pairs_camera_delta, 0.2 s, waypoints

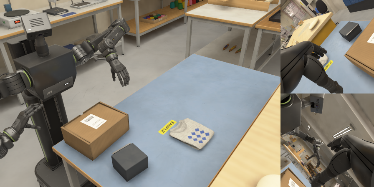R -439 101 1062, 64 -6 77, 6 -99 -12, 81, tips 13 -11 103, 18 89 104, 3 90 105, -10 91 103, -24 88 86. L -112 -60 1286, 13 89 43, -56 -29 78, 81, tips 13 11 103, 18 -90 104, 3 -90 105, -11 -90 102, -24 -87 86. Base. Camera 882, -4 -84 -55

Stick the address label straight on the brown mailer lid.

R: position x=+0 y=+0 z=+0 thumb thumb_x=+0 thumb_y=+0 thumb_z=+0 index index_x=+0 index_y=+0 index_z=+0 middle middle_x=+0 middle_y=+0 middle_z=+0 ring ring_x=+0 ring_y=+0 ring_z=+0 little little_x=+0 little_y=+0 little_z=+0 | L: position x=+5 y=-7 z=+6 rotation rx=+0.1 ry=+0.1 rz=+0.2 index index_x=+0 index_y=+0 index_z=+0 middle middle_x=+0 middle_y=+0 middle_z=+0 ring ring_x=+0 ring_y=+0 ring_z=+0 little little_x=+0 little_y=+0 little_z=+0 | base forward=+0 left=+0 turn_left=+0.0
